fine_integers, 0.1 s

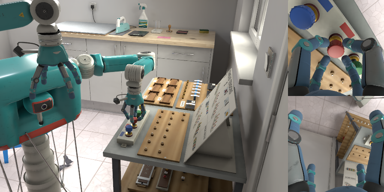R 438 -88 1157, 0 0 -100, 0 100 0, 126, tips 0 -73 123, 72 0 123, 0 72 123, -72 0 123. L 373 297 872, -1 -1 -100, -85 -52 2, 35, tips 0 24 123, 24 0 123, 0 -24 123, -24 0 123. Base. Camera 1072 -431 1450, -60 68 -42, 75 67 2
43778,-8757,115652,2,-31397,-1,12610,0,-7256,12321,7236,0,12328,0,7237,12328,-7237,0,12328,37291,29711,87177,27265,-15321,-91,3483,0,2402,12286,2391,0,12290,0,-2421,12312,-2381,0,12314,0,0,0

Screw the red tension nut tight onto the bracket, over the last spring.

43788,-8758,115649,1,-31405,-1,12610,0,-7253,12323,7235,0,12329,0,7235,12329,-7235,0,12329,37263,29719,87129,30107,-8680,-176,3554,0,2466,12273,2409,0,12334,0,-2423,12305,-2480,0,12317,0,0,0
